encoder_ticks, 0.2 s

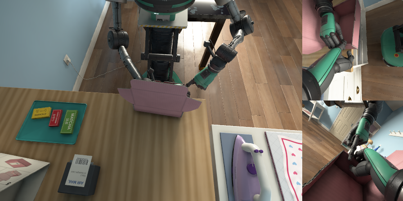R joints 37 4 -39 70 84 -67 -74, 448 132 850, -6 47 -88, -11 88 47, 6, tips 16 45 121, 22 70 125, 3 64 124, -12 65 120, -27 86 110. L joints 13 44 -15 119 57 -92 -25, 379 229 875, -18 26 -95, -50 81 31, 0, tips 32 -83 86, 30 -149 89, 5 -40 64, -10 -38 59, -21 -38 54. Torso joints 293. Base. Camera 861 28 1551, -47 -6 -88, -10 99 -2
2470,2098,1599,2839,3006,1286,1202,6,16,45,121,22,70,125,3,64,124,-12,65,120,-27,86,110,2199,2549,1878,3400,2693,1001,1768,0,32,-83,86,30,-149,89,5,-40,64,-10,-38,59,-21,-38,54,293,0,0,2048

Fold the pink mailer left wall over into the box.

2471,2097,1599,2832,3005,1287,1199,0,14,51,119,21,68,124,4,50,119,-12,65,121,-28,89,109,2206,2548,1864,3392,2679,991,1774,0,32,-83,87,22,-145,95,6,-40,64,-10,-37,59,-20,-38,54,293,0,0,2048
